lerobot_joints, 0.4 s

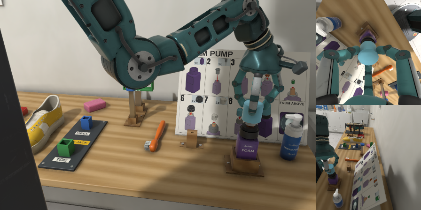R joints 47 22 92 -15 -77 -160, 382 -367 193, -2 0 -100, -36 93 1, 41, tips 0 -30 152, 25 14 152, -25 14 152. Torso joints 840. Base. Camera -249 -270 482, 88 21 -44, 23 -97 -1
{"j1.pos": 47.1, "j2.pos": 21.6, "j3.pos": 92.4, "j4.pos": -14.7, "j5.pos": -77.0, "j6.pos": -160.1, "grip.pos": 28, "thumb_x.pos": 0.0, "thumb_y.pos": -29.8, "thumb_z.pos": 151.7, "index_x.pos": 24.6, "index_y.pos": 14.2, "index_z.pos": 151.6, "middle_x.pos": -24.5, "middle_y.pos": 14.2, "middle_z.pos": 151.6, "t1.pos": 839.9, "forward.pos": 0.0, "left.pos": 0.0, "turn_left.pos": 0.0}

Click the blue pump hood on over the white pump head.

{"j1.pos": 46.3, "j2.pos": 21.4, "j3.pos": 88.8, "j4.pos": -18.6, "j5.pos": -75.1, "j6.pos": -153.3, "grip.pos": 18, "thumb_x.pos": 0.0, "thumb_y.pos": -24.1, "thumb_z.pos": 149.6, "index_x.pos": 16.6, "index_y.pos": 8.2, "index_z.pos": 148.6, "middle_x.pos": -16.5, "middle_y.pos": 7.7, "middle_z.pos": 148.6, "t1.pos": 839.9, "forward.pos": 0.1, "left.pos": 0.0, "turn_left.pos": 0.0}
